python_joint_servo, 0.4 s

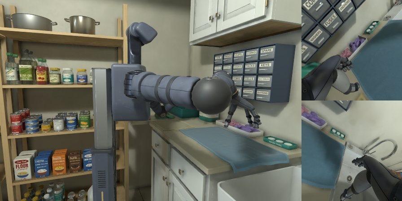R joints 85 60 -79 124 59 -81 65, 510 -219 1086, 0 0 -100, 100 0 0, 96, tips 15 -12 123, 21 106 124, 4 106 125, -13 107 122, -28 104 102. L joints 34 28 -7 119 30 -109 20, 530 268 1067, 0 0 -100, -100 2 0, 51, tips 15 -14 124, 21 -80 125, 4 -80 125, -12 -80 122, -27 -83 110. Torso joints 753. Base. Camera 71 -918 1286, 7 99 -13, 100 -7 1
right.servo_j([1.485, 1.047, -1.376, 2.163, 1.024, -1.406, 1.127])
right.gripper.move(0.096)
right.move_thumb(0.015, -0.012, 0.123)
right.move_index(0.021, 0.106, 0.124)
right.move_middle(0.004, 0.106, 0.125)
right.move_ring(-0.013, 0.107, 0.122)
right.move_little(-0.028, 0.104, 0.102)
left.servo_j([0.596, 0.497, -0.129, 2.075, 0.530, -1.897, 0.346])
left.gripper.move(0.051)
left.move_thumb(0.015, -0.014, 0.124)
left.move_index(0.021, -0.080, 0.125)
left.move_middle(0.004, -0.080, 0.125)
left.move_ring(-0.012, -0.080, 0.122)
left.move_little(-0.027, -0.083, 0.110)
torso.move(0.753)
base.move(0.000, 0.000, 0.000)

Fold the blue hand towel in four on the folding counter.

right.servo_j([1.483, 1.050, -1.375, 2.163, 1.023, -1.403, 1.125])
left.servo_j([0.599, 0.495, -0.134, 2.075, 0.527, -1.900, 0.349])
base.move(0.000, 0.000, 0.140)
